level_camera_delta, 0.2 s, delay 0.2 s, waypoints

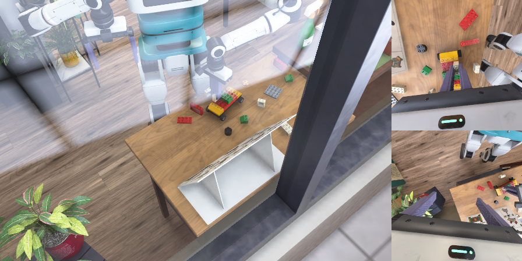R -321 843 929, 0 100 0, 98 0 17, 128. L 31 1124 1012, 0 100 0, -75 0 66, 15. Base. Camera 1215, -4 81 59, 100 5 0

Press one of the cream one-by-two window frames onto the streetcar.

L500507503500500500493 B500500500
